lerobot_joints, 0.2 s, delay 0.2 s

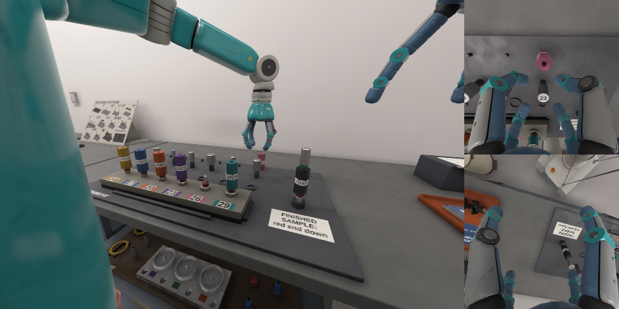R joints 105 19 -67 77 102 -98 -8, 417 45 1094, 0 0 -100, 0 100 0, 126, tips 0 -73 123, 72 0 123, 0 72 123, -72 0 123. L joints 99 69 -109 84 -67 70 11, 515 387 961, -2 -1 -100, 97 -26 -1, 52, tips 0 33 123, 33 0 123, 0 -33 123, -33 0 123. Torso joints 443. Base. Head 50 18. Camera 137 72 1080, 61 73 -30, 77 -64 0
{"right_j1.pos": 105.1, "right_j2.pos": 19.1, "right_j3.pos": -67.0, "right_j4.pos": 77.3, "right_j5.pos": 102.1, "right_j6.pos": -98.4, "right_j7.pos": -8.4, "right_grip.pos": 100, "right_thumb_x.pos": 0.0, "right_thumb_y.pos": -72.6, "right_thumb_z.pos": 123.2, "right_index_x.pos": 72.4, "right_index_y.pos": 0.0, "right_index_z.pos": 123.3, "right_middle_x.pos": 0.0, "right_middle_y.pos": 72.4, "right_middle_z.pos": 123.3, "right_ring_x.pos": -72.4, "right_ring_y.pos": 0.0, "right_ring_z.pos": 123.3, "left_j1.pos": 98.8, "left_j2.pos": 69.1, "left_j3.pos": -108.9, "left_j4.pos": 83.9, "left_j5.pos": -67.1, "left_j6.pos": 70.0, "left_j7.pos": 11.3, "left_grip.pos": 42, "left_thumb_x.pos": 0.0, "left_thumb_y.pos": 32.9, "left_thumb_z.pos": 122.9, "left_index_x.pos": 33.1, "left_index_y.pos": 0.0, "left_index_z.pos": 123.2, "left_middle_x.pos": 0.0, "left_middle_y.pos": -32.8, "left_middle_z.pos": 123.1, "left_ring_x.pos": -33.3, "left_ring_y.pos": 0.0, "left_ring_z.pos": 123.2, "t1.pos": 442.6, "forward.pos": 0.0, "left.pos": 0.0, "turn_left.pos": 0.0, "pan.pos": 50.0, "tilt.pos": 17.5}

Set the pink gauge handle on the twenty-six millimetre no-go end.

{"right_j1.pos": 105.1, "right_j2.pos": 19.1, "right_j3.pos": -67.0, "right_j4.pos": 77.4, "right_j5.pos": 102.1, "right_j6.pos": -98.4, "right_j7.pos": -8.4, "right_grip.pos": 100, "right_thumb_x.pos": 0.0, "right_thumb_y.pos": -72.5, "right_thumb_z.pos": 123.2, "right_index_x.pos": 72.3, "right_index_y.pos": 0.0, "right_index_z.pos": 123.3, "right_middle_x.pos": 0.0, "right_middle_y.pos": 72.3, "right_middle_z.pos": 123.3, "right_ring_x.pos": -72.3, "right_ring_y.pos": 0.0, "right_ring_z.pos": 123.3, "left_j1.pos": 95.1, "left_j2.pos": 64.6, "left_j3.pos": -107.6, "left_j4.pos": 73.6, "left_j5.pos": -65.9, "left_j6.pos": 69.8, "left_j7.pos": 5.5, "left_grip.pos": 42, "left_thumb_x.pos": 0.0, "left_thumb_y.pos": 33.1, "left_thumb_z.pos": 123.6, "left_index_x.pos": 33.3, "left_index_y.pos": 0.0, "left_index_z.pos": 123.1, "left_middle_x.pos": 0.0, "left_middle_y.pos": -33.1, "left_middle_z.pos": 123.1, "left_ring_x.pos": -32.6, "left_ring_y.pos": 0.0, "left_ring_z.pos": 123.4, "t1.pos": 442.6, "forward.pos": 0.0, "left.pos": 0.0, "turn_left.pos": 0.0, "pan.pos": 50.0, "tilt.pos": 17.5}
